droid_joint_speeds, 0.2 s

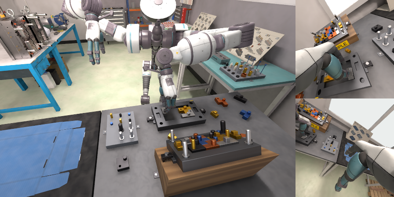R joints 47 117 17 130 102 -66 47, 551 -338 284, 0 0 -100, 100 0 0, 119, tips 21 -14 152, 30 130 154, 6 130 155. L joints 146 31 -105 112 65 -86 103, 755 27 83, 3 0 -100, -94 -34 -3, 11, tips 21 -35 153, 23 -81 155, 8 -54 92. Torso joints 280. Base. Camera 1270 -65 573, -77 -1 -64, 0 100 -1

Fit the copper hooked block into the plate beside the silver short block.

[-0.01, 0.01, 0.01, 0.00, 0.00, 0.00, 0.00, 0.00, 0.000, 0.000, 0.000, 0.000, 0.000, 0.000, 0.000, 0.000, 0.000, 0.12, 0.12, 0.13, -0.08, 0.16, -0.12, -0.18, 0.90, 0.000, 0.000, 0.000, 0.000, 0.000, 0.000, 0.000, 0.000, 0.000, 0.000, 0.000, 0.000, 0.00]
